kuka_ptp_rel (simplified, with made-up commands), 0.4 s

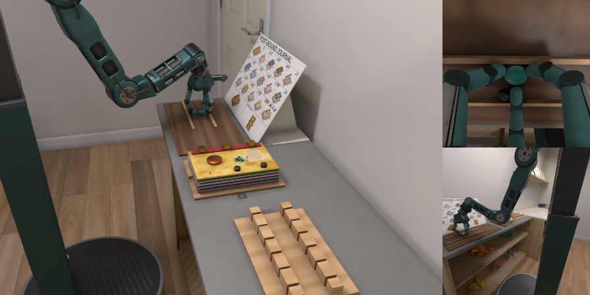R joints -5 17 96 25 -82 143, 514 83 23, 0 0 -100, -70 -71 0, 33, tips 0 -26 152, 21 12 152, -21 12 152. Torso joints 665. Base. Camera -73 -1148 630, 42 76 -49, 88 -48 0

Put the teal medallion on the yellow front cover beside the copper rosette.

GRIP(35.1)
SET_thumb({thumb_x 0.0, thumb_y -2.1, thumb_z 1.9})
SET_index({index_x 4.4, index_y 2.4, index_z 1.4})
SET_middle({middle_x -3.7, middle_y 1.5, middle_z 1.2})
